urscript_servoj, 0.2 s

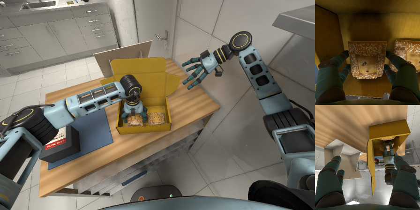R joints 51 41 -28 81 95 -89 -143, 567 -194 1122, 14 73 -67, -98 21 2, 112, tips 19 -66 131, 19 66 131, -19 66 131, -19 -66 131. L joints 68 23 -81 90 -112 93 -27, 471 70 946, 0 7 -100, -2 -100 -7, 77, tips 19 46 132, 19 -47 132, -19 -46 132, -19 46 132. Torso joints 788. Base. Head -6 52. Camera 130 -9 1481, 61 -6 -79, -11 -99 0
servoj([0.8930, 0.7183, -0.4828, 1.4098, 1.6558, -1.5540, -2.4981]) # right
rq_move(0) # right
set_thumb([0.019, -0.066, 0.131]) # right
set_index([0.019, 0.066, 0.131]) # right
set_middle([-0.019, 0.066, 0.131]) # right
set_ring([-0.019, -0.066, 0.131]) # right
servoj([1.1813, 0.4092, -1.4184, 1.5650, -1.9573, 1.6203, -0.4649]) # left
rq_move(80) # left
set_thumb([0.019, 0.046, 0.132]) # left
set_index([0.019, -0.047, 0.132]) # left
set_middle([-0.019, -0.046, 0.132]) # left
set_ring([-0.019, 0.046, 0.132]) # left
set_torso([0.788])
set_base([0.000, 0.000, 0.0000])
set_head([-0.1064, 0.9068])

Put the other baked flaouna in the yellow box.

set_index([0.019, 0.067, 0.132]) # right
set_ring([-0.019, -0.066, 0.132]) # right
servoj([1.1723, 0.4080, -1.4257, 1.5568, -1.9665, 1.6062, -0.4684]) # left
rq_move(114) # left
set_thumb([0.019, 0.044, 0.132]) # left
set_index([0.019, -0.042, 0.132]) # left
set_middle([-0.019, -0.041, 0.132]) # left
set_ring([-0.019, 0.040, 0.133]) # left
set_base([0.000, 0.000, -0.0004])
